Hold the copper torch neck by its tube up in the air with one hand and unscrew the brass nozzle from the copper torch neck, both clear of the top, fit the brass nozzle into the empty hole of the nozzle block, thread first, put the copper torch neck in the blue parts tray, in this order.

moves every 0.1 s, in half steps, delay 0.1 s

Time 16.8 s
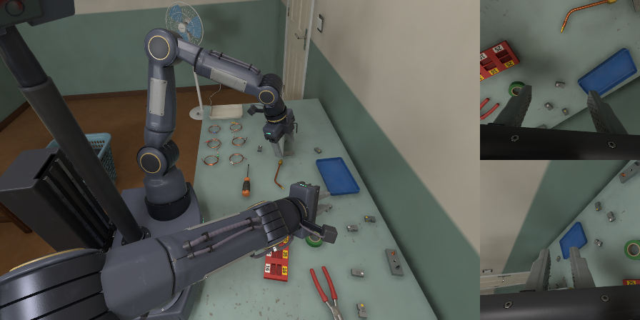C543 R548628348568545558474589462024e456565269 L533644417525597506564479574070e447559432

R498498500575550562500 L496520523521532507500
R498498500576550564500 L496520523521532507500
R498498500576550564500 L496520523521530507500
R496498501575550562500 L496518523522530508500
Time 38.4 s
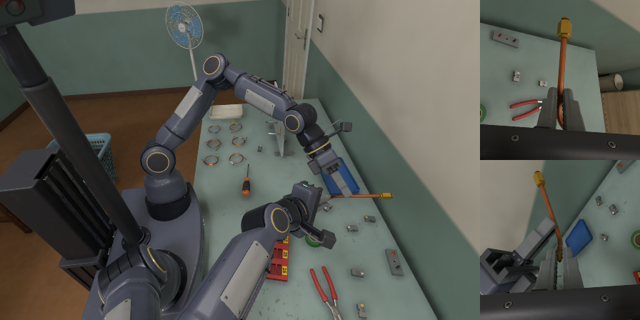C543 R548628348568546557491583444007e469586248 L564632354548565441485440422007e480583443

R498498500424448434500
R498498500424450434500
R496498501426452437500
R496498501425450438500e479462532
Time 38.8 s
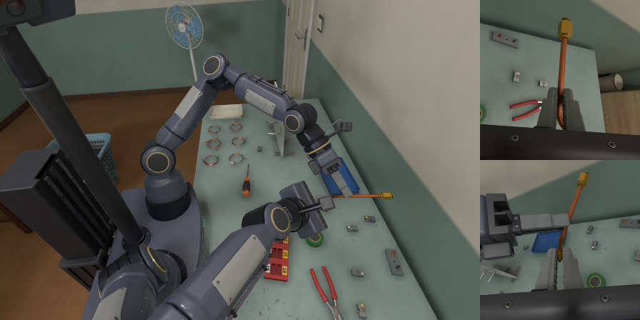C543 R548628348568545557546534418007e464578254 L564632354548565441485440422007e480583443

R496498503422448436500
R498498502426450435500e482464536
R498498500426450435500e480464538 L498498500
R496498501424448436500
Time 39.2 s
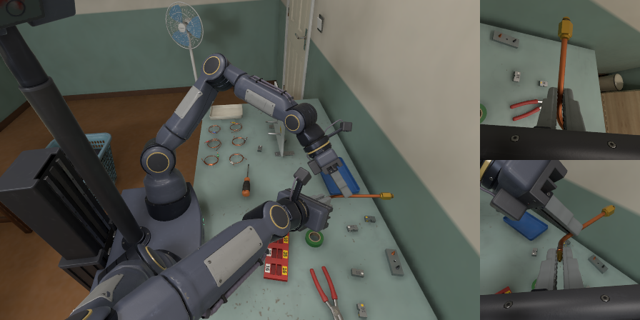C543 R548628348568545557573464441007e459570261 L564632354548565441485440422007e480583443

R496498501424450436500
R496498501424450436500
R498500500424450436500
R498500500425450438500
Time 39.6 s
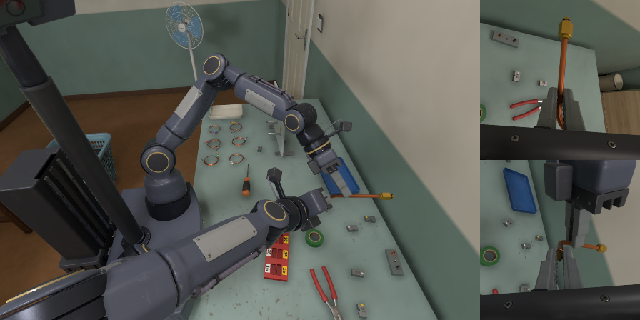C543 R548628348568545557555417501007e456566267 L564632354548565441485440422007e480584443

R496500501425450438500
R496500501425450438500 L498498500
R496500501426452437500
R496498501426450435500
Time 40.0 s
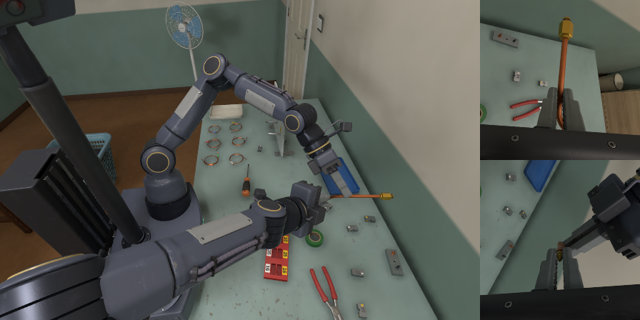C543 R548628348568546557505420559007e456565269 L564632354548565441484440422007e480584443

R496498501424450436500
R498498500424448436500
R496498501425450438500
R498500498425450438500
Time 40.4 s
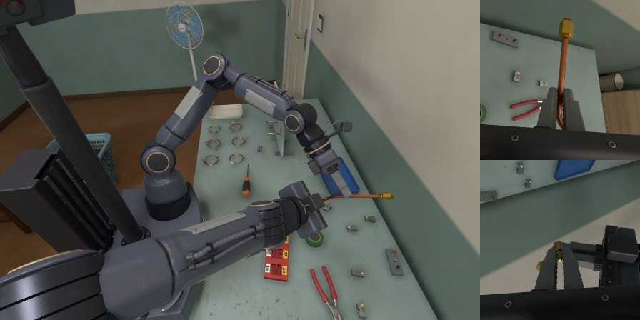C543 R548628348568545557451471582007e455564269 L564632354548565441485440422007e480583443

R496500501424450436500
R498498500426450437500
R498498500424450436500
R498498500424450436500
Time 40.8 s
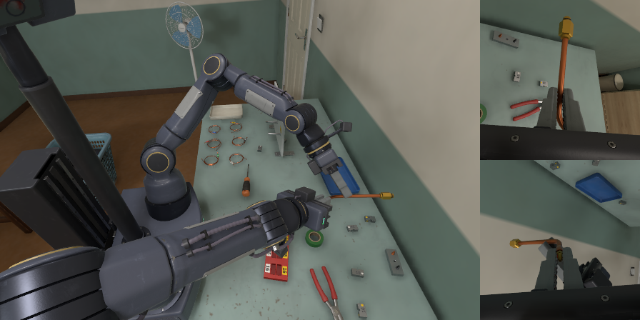C543 R548628348568545557427540555007e455564270 L564632354548565441485440422007e480583443

R496498501426450437500 L498498500
R498498500425448438500
R498498498425450438500
R498498500425450438500
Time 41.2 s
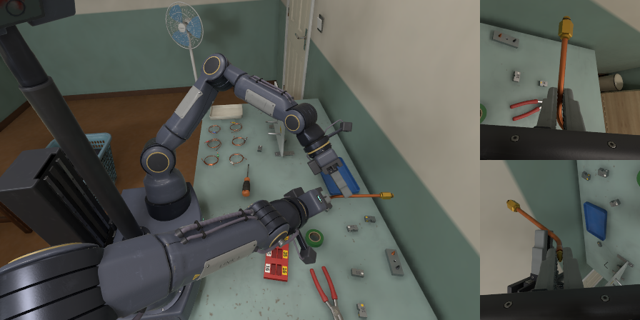C543 R548628348568545557447585495007e455563271 L564632354548565441485440422007e480584443

R496498501426450437500
R498498500426450437500
R498500500424450436500
R498498500426450437500e501498506
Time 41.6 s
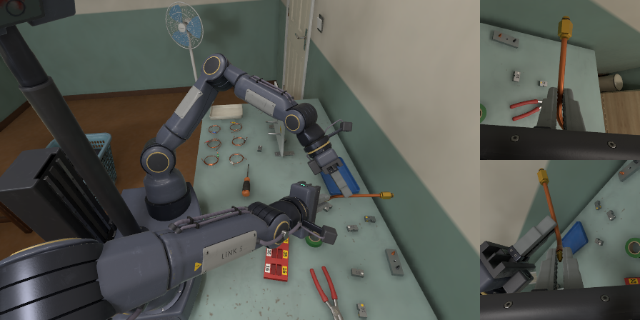C543 R548628348568545557500579438007e454562273 L564632354548565441485440422007e480584443

R496498501425450438500
R498498500425450438500 L498498500
R498498500424450436500
R498498502425450438500
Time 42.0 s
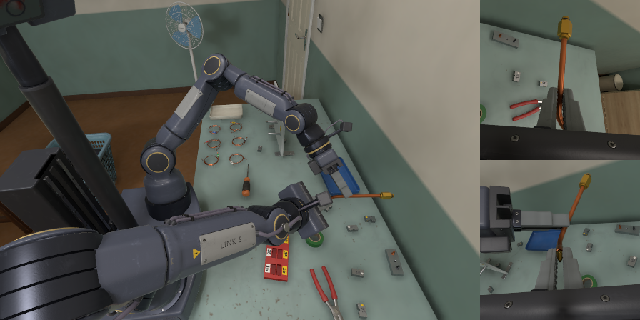C543 R548628348568546557552525418007e453561275 L564632354548565441485440422007e480584443

R498498500425448438500
R498498500429452441500
R498500500455470461500
hold
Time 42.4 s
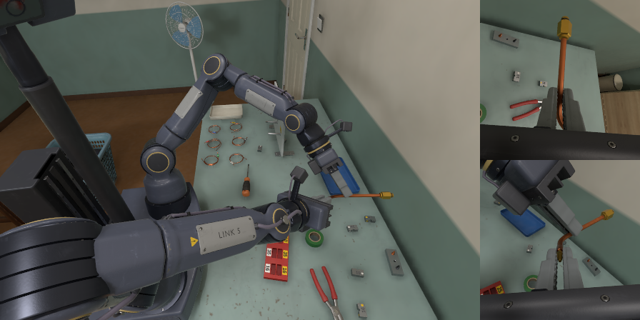C543 R548628348568546557573460445007e452560277 L564632354548565441485440422007e480584443

hold
hold
R496500501500500500510
R496498501500500500508
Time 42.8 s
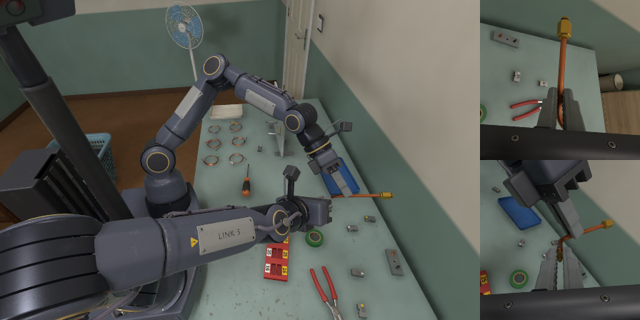C543 R548628348568546557573457447007e452560277 L564632354548565441485440422007e480584443

hold
hold
hold
hold
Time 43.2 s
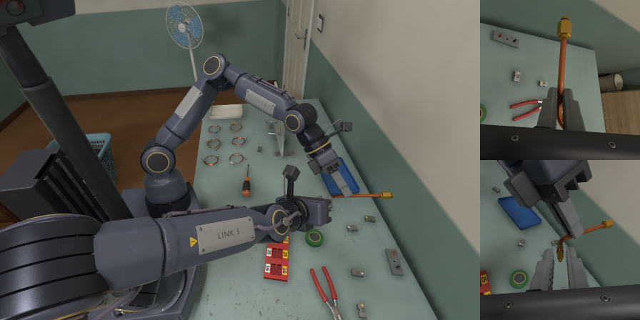C543 R548628348568546557573457447015e452560277 L564632354548565441485440422007e480584443

R498500500505502503500
R498500500531520525500
R498500500559538549500
R498498500573548559500
R498498500575550562500
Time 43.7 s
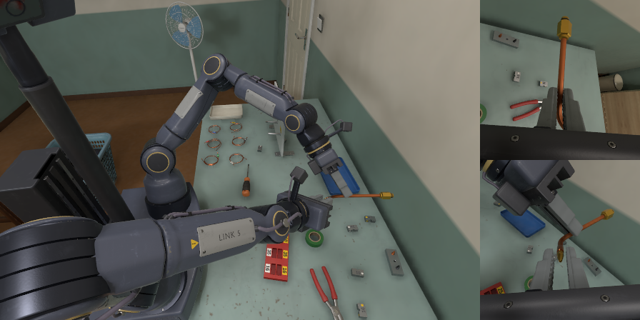C543 R548628348568545558568491427015e453561276 L564632354548565441485440422007e480584443

R496498501576550564500
R498500498576550564500
R498498500575550562500
R498498502575550562500
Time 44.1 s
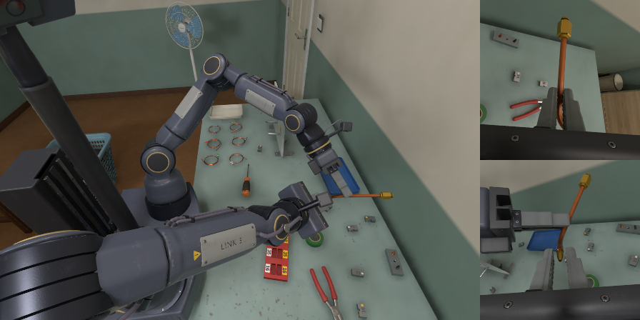C543 R548628348568545558527557423015e454562272 L564632354548565441485440422007e480584443

R496498503574550563500
R496498501576550564500
R498498500575550562500
R498500498573550561500
